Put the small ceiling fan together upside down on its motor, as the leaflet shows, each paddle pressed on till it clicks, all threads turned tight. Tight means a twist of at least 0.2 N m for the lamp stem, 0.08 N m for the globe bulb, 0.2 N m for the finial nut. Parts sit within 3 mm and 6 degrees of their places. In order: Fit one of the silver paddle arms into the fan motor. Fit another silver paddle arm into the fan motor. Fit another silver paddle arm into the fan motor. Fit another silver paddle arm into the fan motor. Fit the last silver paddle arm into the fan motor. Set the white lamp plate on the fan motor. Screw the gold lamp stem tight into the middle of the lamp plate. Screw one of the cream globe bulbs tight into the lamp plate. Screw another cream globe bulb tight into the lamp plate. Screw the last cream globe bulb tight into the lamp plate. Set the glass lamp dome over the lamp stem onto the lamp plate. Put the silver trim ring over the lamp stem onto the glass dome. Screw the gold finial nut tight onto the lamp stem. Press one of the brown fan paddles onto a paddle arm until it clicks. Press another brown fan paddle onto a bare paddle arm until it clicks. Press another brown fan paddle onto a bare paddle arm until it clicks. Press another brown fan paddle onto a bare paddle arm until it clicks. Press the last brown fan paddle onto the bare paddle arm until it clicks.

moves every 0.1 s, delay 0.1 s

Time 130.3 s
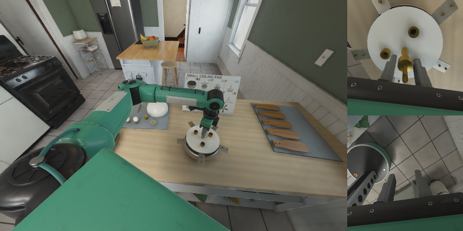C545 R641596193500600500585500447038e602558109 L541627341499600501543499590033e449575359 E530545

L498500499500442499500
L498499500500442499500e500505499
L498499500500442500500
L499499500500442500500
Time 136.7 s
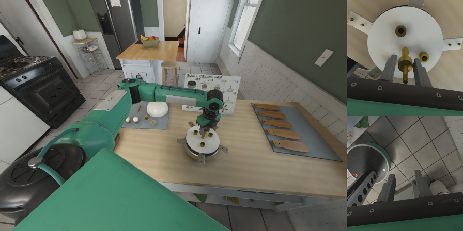C545 R641596193500600500585500447038e602558110 L540627341499600501579500561033e449573359 E530545

L499499499500441500500
L499499500500442500500
L498500500500441500500e499505499
L498500500500441500500
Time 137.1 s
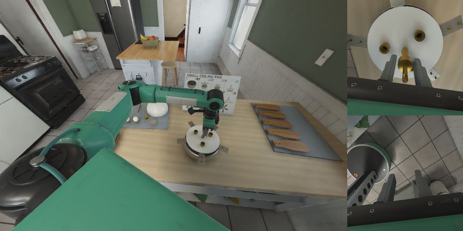C545 R641596193500600500585500447038e602557110 L540627341499600501502499600033e449576359 E530545

L499499500500441500500
L499499499500441499500
L498499499500441499500
L498499500500442500500e502508498
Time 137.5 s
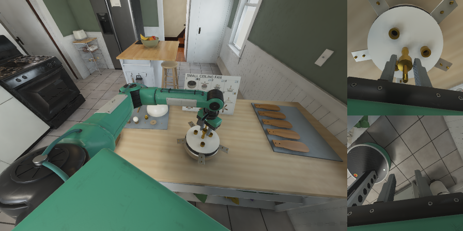C545 R641596193500600500585500447038e602558109 L541627341500600501430499572033e449579358 E530545

L499500500500441500500
L499499500500441500500e501507498
L498499500500442500500
L498500500500442499500
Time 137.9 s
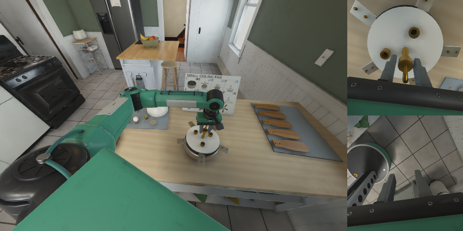C545 R641596193500600500585500447038e602558109 L540627341499600501400499491033e449583357 E530545

L498500499500441499500e501511497
L499499499500445500500
L499499500500465500500
L499500500500488500466
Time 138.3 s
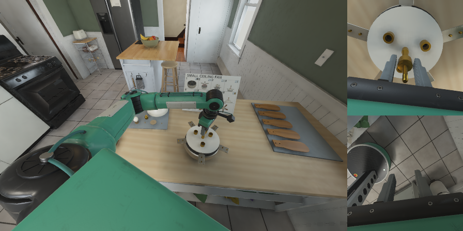C545 R641596193500600500585500447038e602558109 L540627341499600501448500415033e450588355 E530545

hold
hold
L499499500
L499499500500505500500
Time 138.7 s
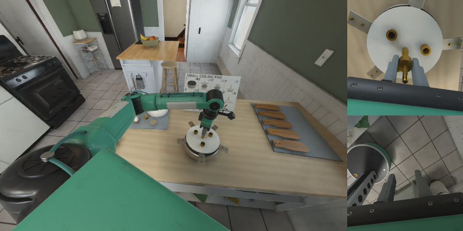C545 R641596193500600500585500447038e602558110 L540627341499600501452500412025e450588356 E530545

L499499500500525499500
L499499500501547499500e499489503
L499499500501557500500
L499499500500559500500
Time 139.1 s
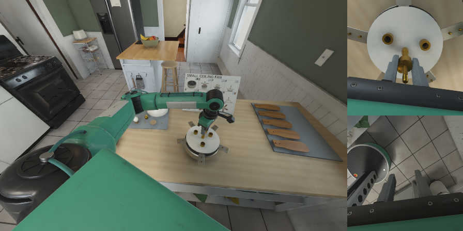C545 R641596193500600500585500447038e602558110 L540628341499600501417500445025e450585356 E530545

L499499500500559500500
L499499499500559500500e500490503
L499499499500558500500
L498499499500558500500
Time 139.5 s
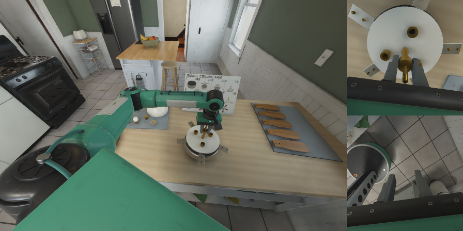C545 R641596193500600500585500447038e602558110 L541628341499600501402499520025e449582357 E530545

L498499499500559500500e498489503
L498499499500559500500
L498499499500558500500
L498499499500559500500
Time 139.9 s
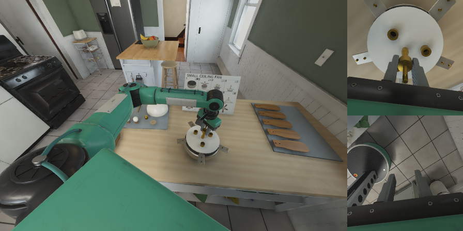C545 R641596193500600500585500447038e602558109 L540627341499600501464499593025e449577358 E530545

L498499499500559500500e500490502
L498499500500559500500
L498499500500558500500
L498499500500558500500
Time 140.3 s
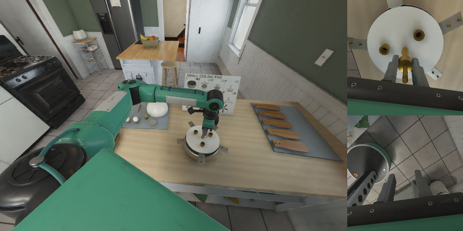C545 R641596193500600500585500447038e601558110 L540627341500600501550499587025e449574359 E530545

L498499500500559500500
L498499500500559500500e502492501
L499499500500558500500
L499499500500558500500
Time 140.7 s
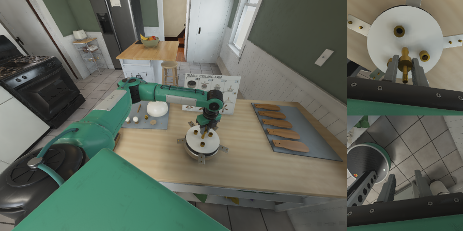C545 R641596193500600500585500447038e602558110 L540628341500600501597500526025e449572359 E530545

L499499500500558500500
L499499500500558500500e502492501
L499499500500558500500
L499499500500559500500
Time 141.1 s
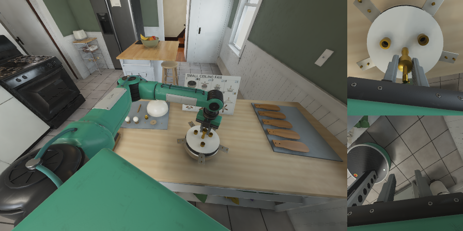C545 R641596193500600500585500447038e602558110 L540628341499600501574501433025e450569360 E530545

L499499500500558500500
L499499499500554500500e500493501
L499499499500534500500
L499499499500512500500
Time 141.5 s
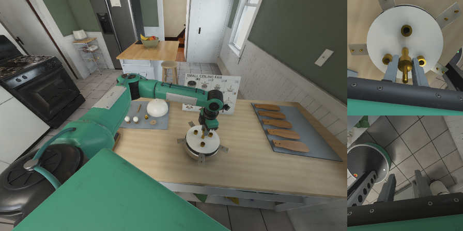C545 R641596193500600500585500447038e602558109 L540628341499600501502501400025e450566360 E530545

hold
hold
L499499499500500500510
L499499499500500500508
